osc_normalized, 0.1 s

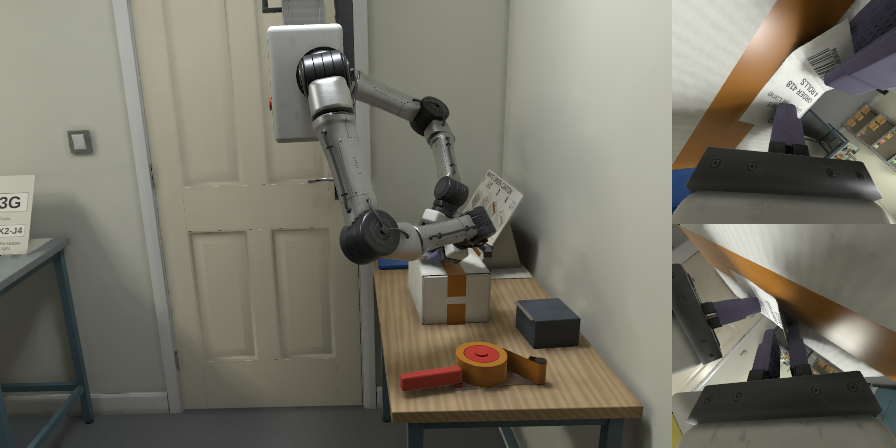R 316 -127 168, -45 64 -62, -2 -70 -71, 14. L 316 -48 154, -42 -27 -86, -73 -47 50, 0. Base. Camera -1 -1539 680, 4 96 -28, 100 -5 -4

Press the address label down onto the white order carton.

[-0.004, -0.029, 0.012, 0.000, 0.000, 0.000, 0.69, 0.000, 0.000, 0.000, 0.000, 0.000, 0.000, 1.00, 0.000, 0.000, 0.000]
